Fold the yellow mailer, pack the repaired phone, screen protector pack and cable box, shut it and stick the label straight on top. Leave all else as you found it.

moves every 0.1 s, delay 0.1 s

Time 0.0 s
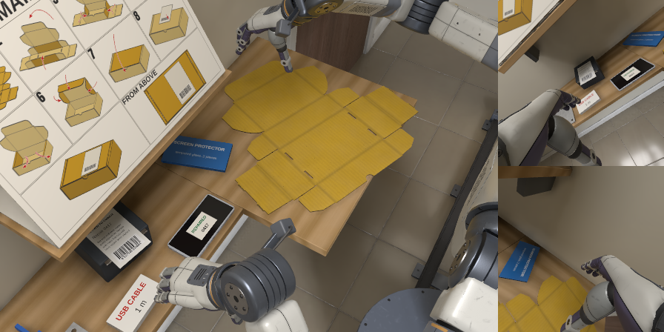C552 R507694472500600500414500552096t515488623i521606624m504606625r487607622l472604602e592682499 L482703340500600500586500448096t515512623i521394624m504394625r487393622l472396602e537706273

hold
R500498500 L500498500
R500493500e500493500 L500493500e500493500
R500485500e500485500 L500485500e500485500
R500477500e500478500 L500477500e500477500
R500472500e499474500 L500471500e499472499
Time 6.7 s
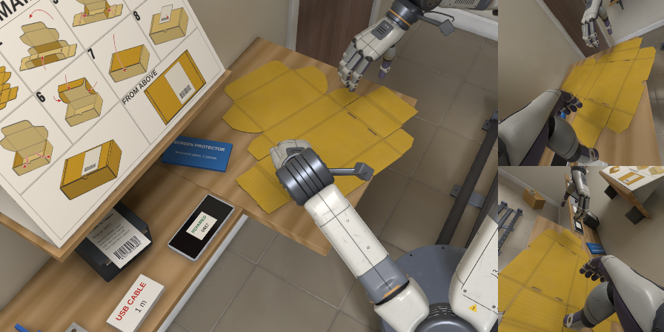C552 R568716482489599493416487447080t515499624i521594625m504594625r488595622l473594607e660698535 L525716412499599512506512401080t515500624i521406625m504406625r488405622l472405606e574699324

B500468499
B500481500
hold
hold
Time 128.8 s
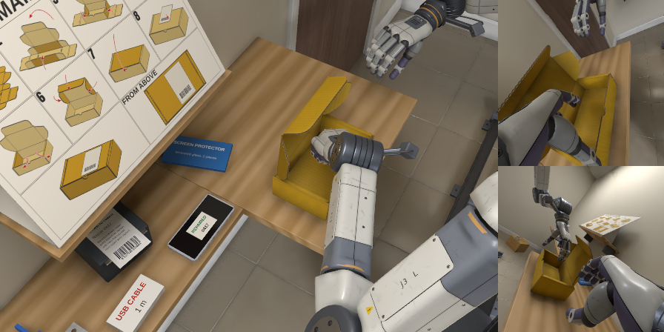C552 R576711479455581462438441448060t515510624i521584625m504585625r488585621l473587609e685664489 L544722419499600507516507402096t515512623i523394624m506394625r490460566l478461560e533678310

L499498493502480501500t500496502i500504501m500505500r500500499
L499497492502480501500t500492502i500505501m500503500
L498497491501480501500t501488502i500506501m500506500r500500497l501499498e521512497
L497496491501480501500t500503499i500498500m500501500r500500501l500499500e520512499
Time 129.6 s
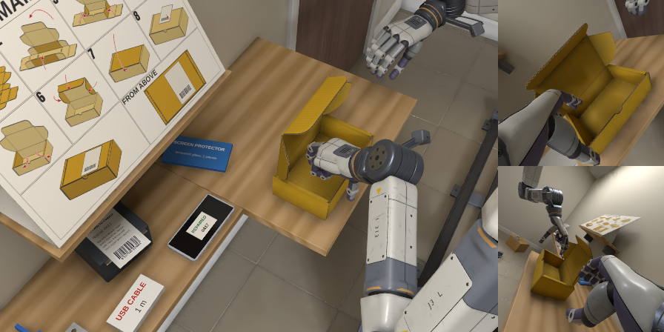C552 R576711479455581462438441448060t515510624i521584625m504585625r488585621l473587609e685664490 L541720412492599511564513424093t515507624i523398626m506399625r490460566l478461559e550687306

L471503455502495503500
L467504451502499503500e488457446
L465505453502500502500e487454451
L459507463502499501500e486460465
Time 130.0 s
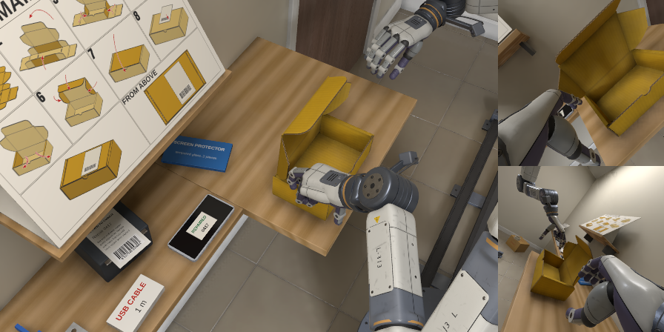C552 R576711479455581462438441448060t515510624i521584625m504585625r488585621l473587609e685664490 L531720396488598512571517432094t515508624i523398626m506399625r490460566l478460559e550678290

L453511477500497500500e486475484
L448514495499494498500e483493506
L446515510498493497500
L445516519497493497500
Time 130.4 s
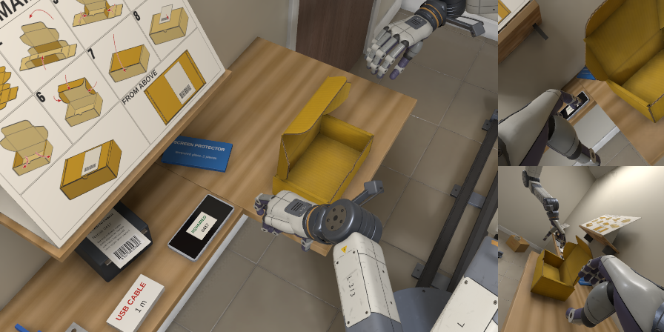C552 R576711479455581463438441448060t515510624i521584625m504585625r488585621l473587609e685664490 L514724386487598513573518434094t515508624i523398626m506399625r490460566l478460559e544667282

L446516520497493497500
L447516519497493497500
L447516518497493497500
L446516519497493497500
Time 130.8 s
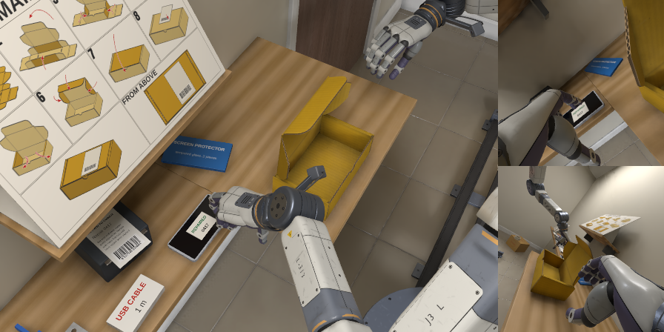C552 R576711479455581462438441448060t515510624i521584625m504585625r488585621l473587609e685664490 L493730393491599508580512441094t515508624i523398626m506399625r490460566l478460559e537672295

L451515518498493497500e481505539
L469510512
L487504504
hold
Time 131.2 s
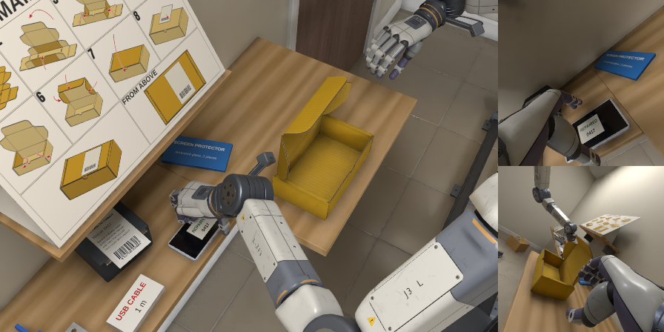C552 R576711479455581462438442448060t515510624i521584625m504585625r488585621l473587609e685664490 L474736400495600504585507448094t515508624i523398626m506399625r490460566l478460559e530675309

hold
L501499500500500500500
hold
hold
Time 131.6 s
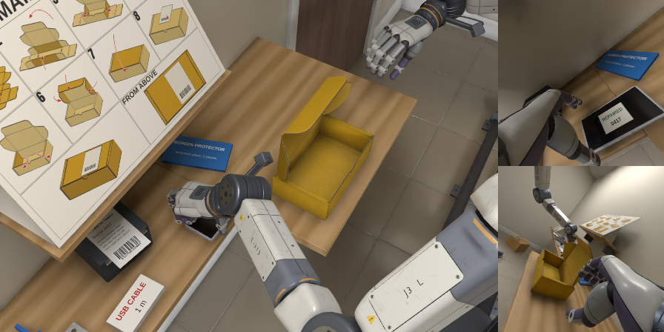C552 R576711479455581463438441448060t515510624i521584625m504585625r488585621l473587609e685664490 L474736399494600504585507448094t515508624i523398626m506399625r490460566l478460559e530675309

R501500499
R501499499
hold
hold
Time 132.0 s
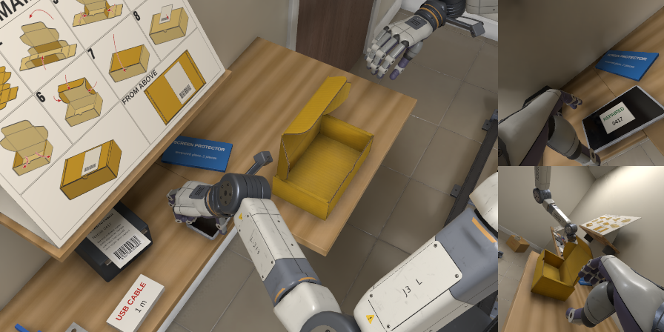C552 R576711479455581462438441448060t515510624i521584625m504585625r488585621l473587609e685663489 L474736399495600504585507448094t515508624i523398626m506399625r490460566l478460559e530675309

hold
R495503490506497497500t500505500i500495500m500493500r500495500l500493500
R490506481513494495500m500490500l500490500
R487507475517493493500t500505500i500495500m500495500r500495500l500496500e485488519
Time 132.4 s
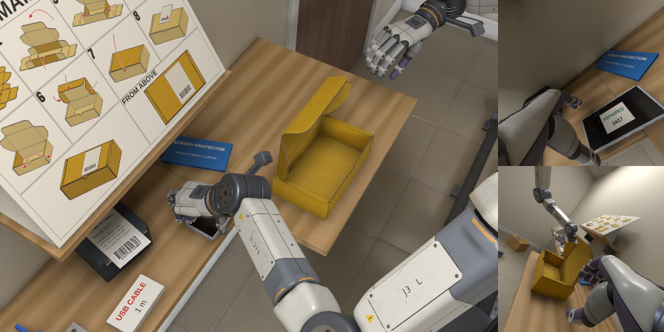C552 R576711478456582464438443446058t515510624i521584625m504583625r488584621l473586609e685663490 L474736400495600504585507448094t515508624i523398626m506399625r490460566l478460559e530675309

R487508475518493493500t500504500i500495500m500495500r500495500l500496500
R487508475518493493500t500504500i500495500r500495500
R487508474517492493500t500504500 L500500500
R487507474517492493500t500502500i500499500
